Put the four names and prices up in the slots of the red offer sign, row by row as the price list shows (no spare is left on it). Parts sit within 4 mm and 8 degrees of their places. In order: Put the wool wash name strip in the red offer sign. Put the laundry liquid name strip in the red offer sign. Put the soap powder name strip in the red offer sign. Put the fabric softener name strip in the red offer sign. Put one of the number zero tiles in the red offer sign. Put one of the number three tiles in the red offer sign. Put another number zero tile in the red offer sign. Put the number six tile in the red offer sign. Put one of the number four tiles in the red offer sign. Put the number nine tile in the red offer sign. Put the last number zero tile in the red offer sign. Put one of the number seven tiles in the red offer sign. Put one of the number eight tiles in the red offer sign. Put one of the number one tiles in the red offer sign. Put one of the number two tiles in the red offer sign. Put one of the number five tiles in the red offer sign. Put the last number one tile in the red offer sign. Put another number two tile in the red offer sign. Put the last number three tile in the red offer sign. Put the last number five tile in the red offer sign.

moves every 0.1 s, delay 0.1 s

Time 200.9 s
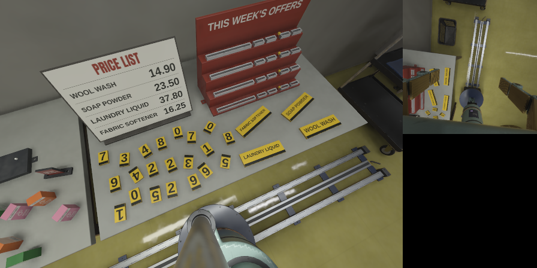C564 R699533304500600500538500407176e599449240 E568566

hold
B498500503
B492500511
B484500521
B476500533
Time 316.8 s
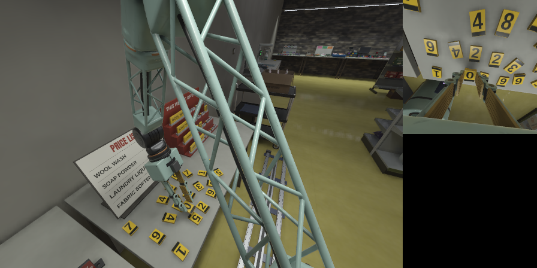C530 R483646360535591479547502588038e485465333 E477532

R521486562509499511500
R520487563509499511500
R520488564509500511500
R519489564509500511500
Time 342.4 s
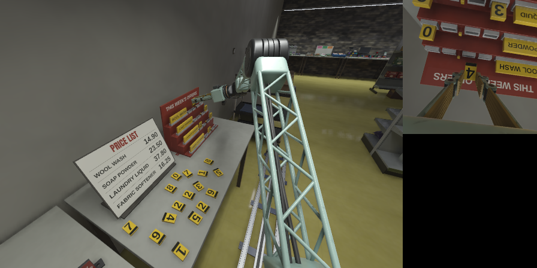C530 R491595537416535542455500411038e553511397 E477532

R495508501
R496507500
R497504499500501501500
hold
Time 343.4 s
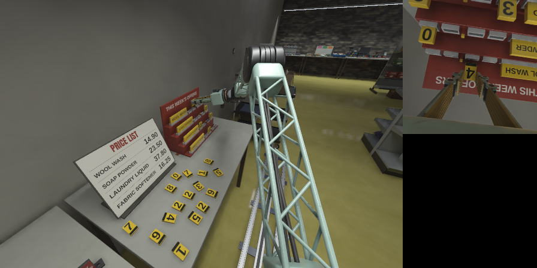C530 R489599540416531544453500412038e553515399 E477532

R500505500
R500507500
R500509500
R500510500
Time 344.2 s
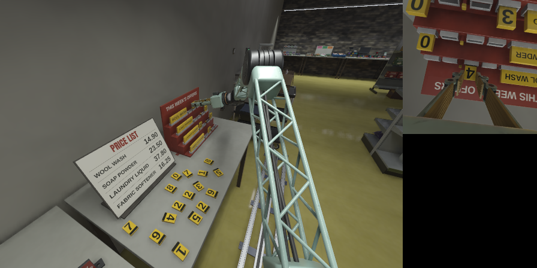C530 R490604540416531544453500411038e553518401 E477532

hold
hold
R500501500500499500510
hold
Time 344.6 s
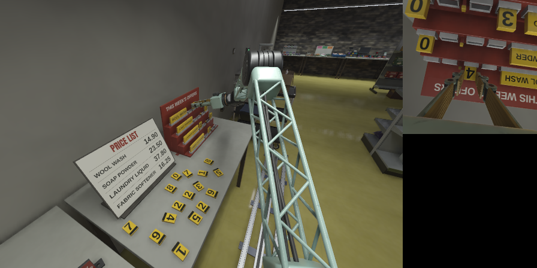C530 R489605540416530544453500412038e553519402 E477532

R500501500
hold
hold
R502499499
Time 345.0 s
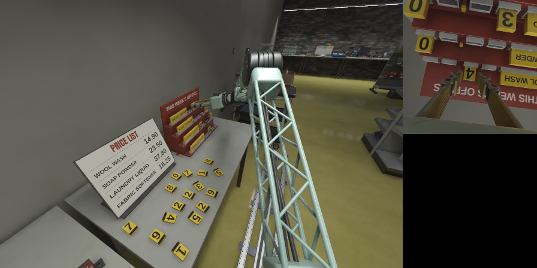C530 R489605540415530544454500411048e553519402 E477532

R505497497
R509494494499500500500
R512493490499500499500
R515494480498500496500
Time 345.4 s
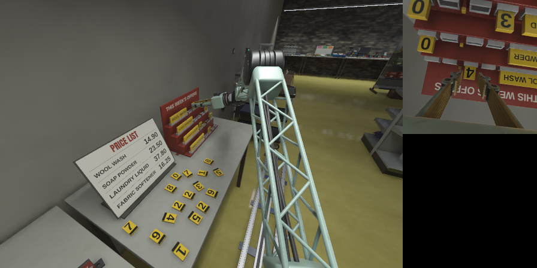C530 R491604538415530544454500411048e554518401 E477532

R516497470497500493500
R514502458494500489500
R511508450492499486500
R508511442491498483500
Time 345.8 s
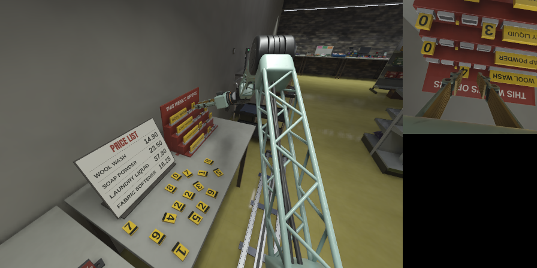C530 R497604527419538544453500412048e556505392 E477532

R507515439490498480500
R506516436489498479500
R506516436488498479500
R505517436488498479500
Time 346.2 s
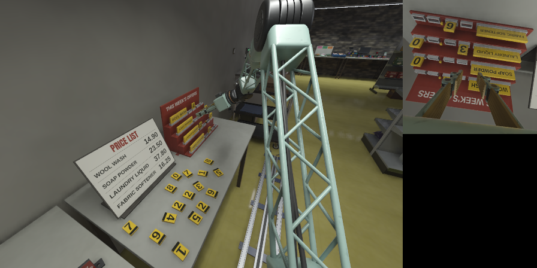C530 R501609502430561538453501412048e552486377 E477532

R504517437488498479500
R505518437488498479500
R505518437488498479500
R504518437488498479500
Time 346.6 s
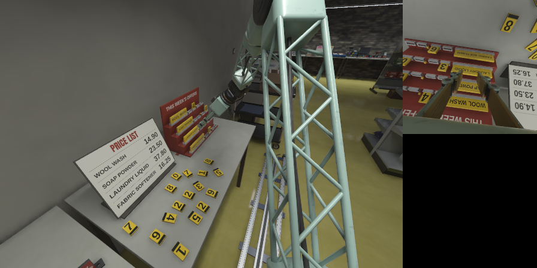C530 R503616476449581529453502412048e544472362 E477532

R504518437488498479500
R504518438488499479500
R505519438488499479500
R504519437488499480500
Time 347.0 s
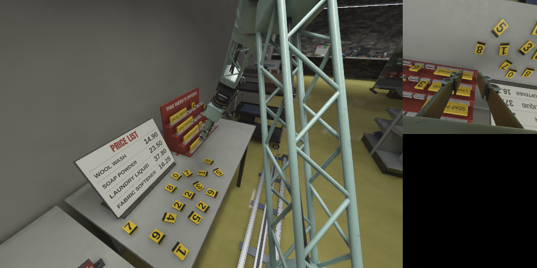C530 R505624450472594517454502411048e535463350 E477532

R505520437488499480500
R504520437488499479500
R504521438488499479500
R504520438488500479500
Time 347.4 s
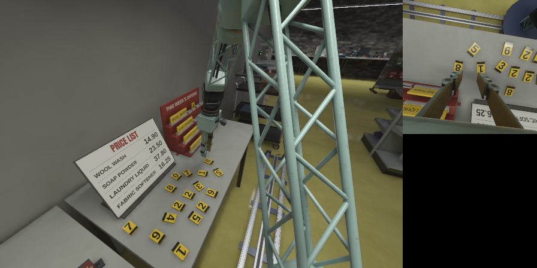C530 R507632424497600503456502410048e525460343 E477532

R505520438488500480500
R504521441489499481500
R505521446490499483500
R504520456491500485500
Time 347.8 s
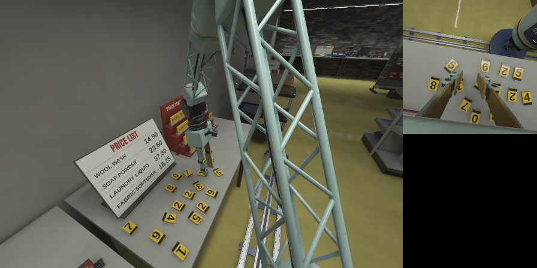C530 R508640399523597490456501410048e512462343 E477532

R503518466493501489500
R501516480495500493500
R500512489497500496500
R500508496
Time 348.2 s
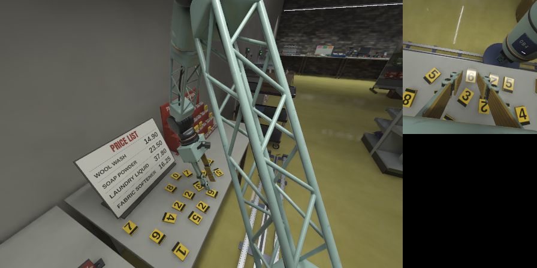C530 R510647384539591483457501410048e502468347 E477532

R500505499
hold
hold
hold
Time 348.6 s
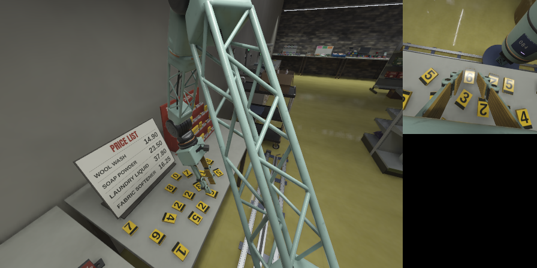C530 R510650383540590481457501410048e500470349 E477532

R500503500
R500507500499501500500
R500512500
R499515500500501500500
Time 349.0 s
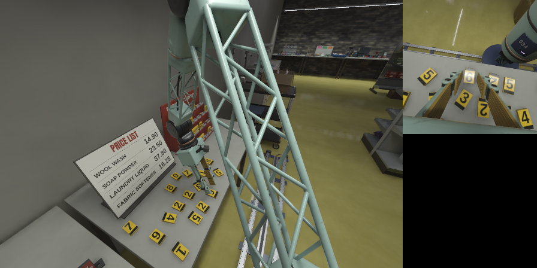C530 R510652383540590480456500410048e500471350 E477532

R499515500500501501500
R500513500
R500509501
R500504500
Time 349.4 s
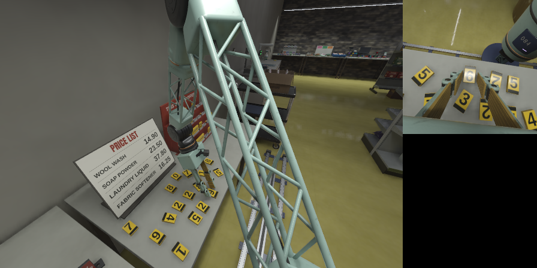C530 R509657383539590479455499411048e498475355 E477532

R500501500
hold
hold
R500500500500500500489
R500500500
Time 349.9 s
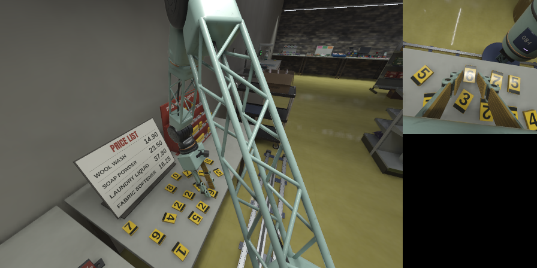C530 R509658383539590480455499411048e498475356 E477532

hold
hold
R500500500500500500497
hold
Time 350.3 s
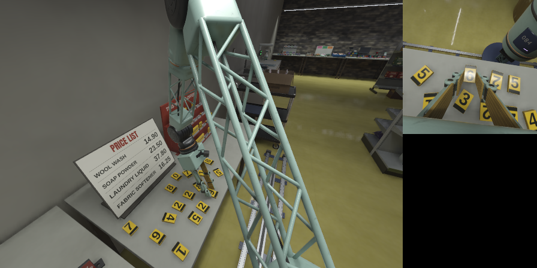C530 R509658383539590480455499411038e498475356 E477532

hold
R500500500500500500496
R500500500500500500508
hold
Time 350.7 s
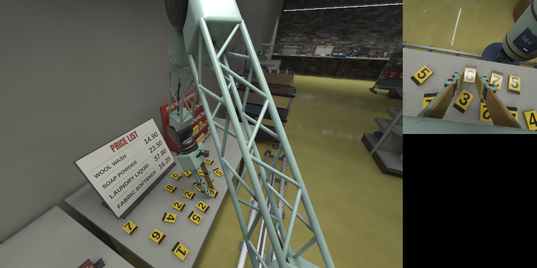C530 R509658383539590480455499411037e498475356 E477532

hold
hold
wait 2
R500497500
R500493501
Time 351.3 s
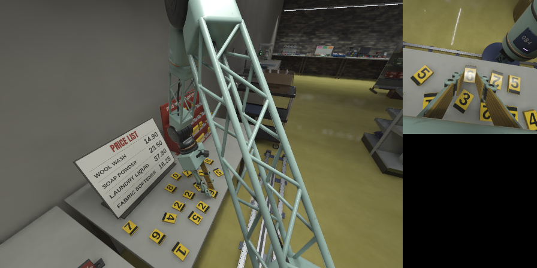C530 R509658383539590480455499411038e498475356 E477532

R500487505501500501500
R499483511502500502500
R499477522502500505500
R498473534503500508500
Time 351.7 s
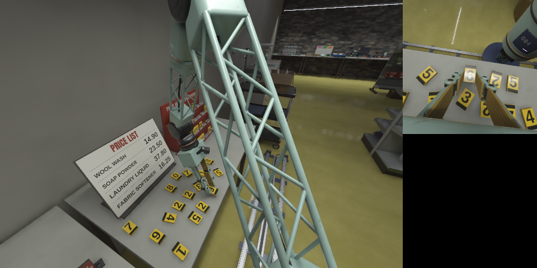C530 R509654385538591481455500411038e500472352 E477532

R497471546505501511500
R496472554507501513500
R496473560508500514500
R497474562509500515500
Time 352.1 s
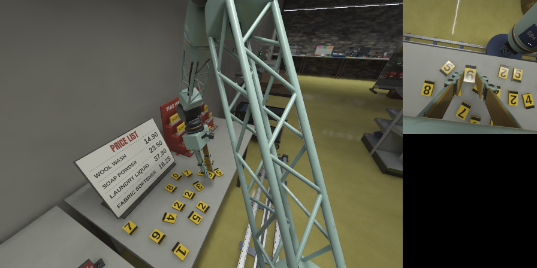C530 R508642403524596486454498411038e511466348 E477532

R497474563510500515500
R497474563510500515500
R496476564510500515500
R496477564509500515500
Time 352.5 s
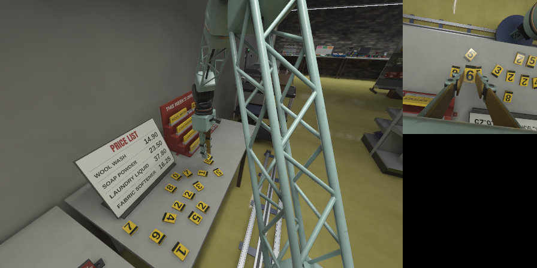C530 R507631429504600496455498411038e522464349 E477532

R496478564510500516500
R495478564510501516500
R496479564510501517500
R495480564510501516500
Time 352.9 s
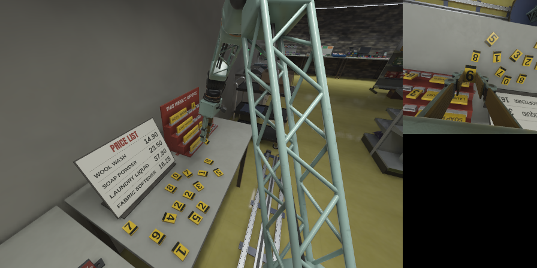C530 R505621455484598507455498411038e531467355 E477532

R496480565511501517500
R495481565511501517500
R496482565511501517500
R494482565510501517500
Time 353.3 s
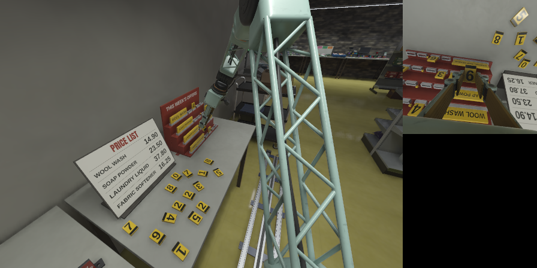C530 R504612481464592517455499411038e538475365 E477532

R495483566510501517500
R494484566510501518500
R494486566511501518500
R494486566511501518500
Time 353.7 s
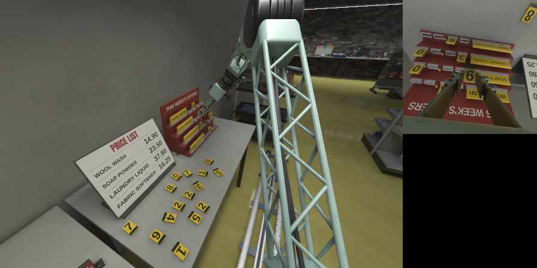C530 R502605508446580526455498411038e545487379 E477532

R494487567511502518500
R494488567511502519500
R493490562511502518500
R494493556510502517500
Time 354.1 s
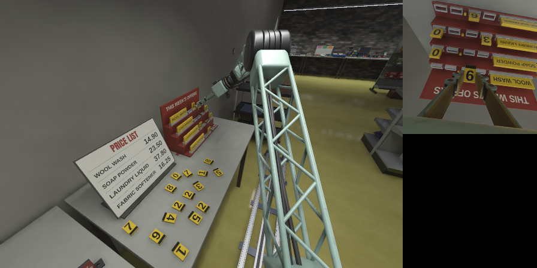C530 R500599535430563534455498411038e552507394 E477532

R494498544508502514500
R496504533507502511500
R497507519505502507500
R498509509503502504500
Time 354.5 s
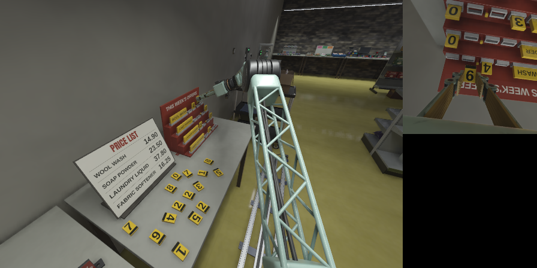C530 R498597552422549538455499410038e555528406 E477532

R498508503
R499505501
R500503500
hold
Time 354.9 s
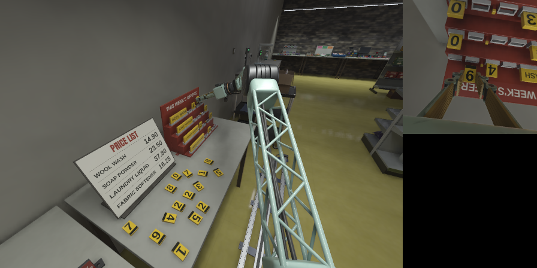C530 R498599556420543542454500411038e556530407 E477532

hold
hold
R500501499
R500503499
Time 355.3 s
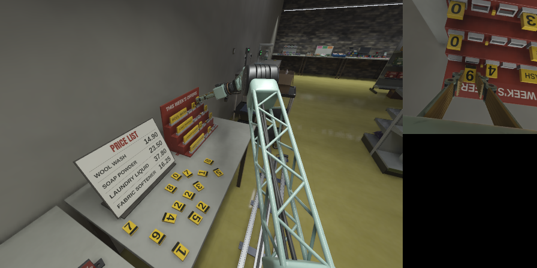C530 R498600556420543542454500411038e556531408 E477532

R500505499
R500508500499500501500
R500509500
R500509500
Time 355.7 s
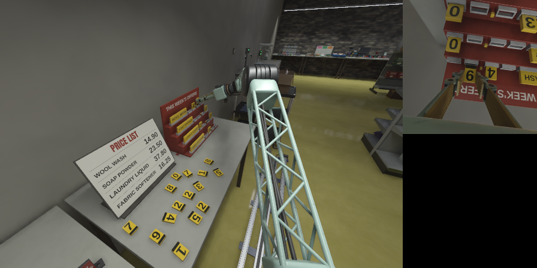C530 R498602556420543541454499411038e556531408 E477532

R500509500
R500509500
R500507500
R500504500
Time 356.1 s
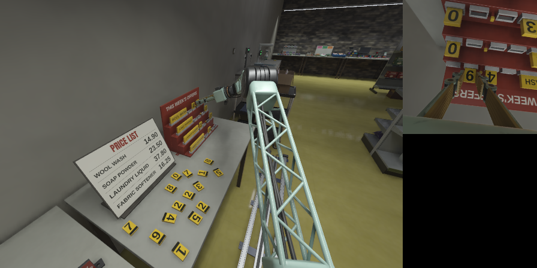C530 R498606555420543541454499411038e556533409 E477532

R500502500
R500502500
hold
hold
R500502500500500499510
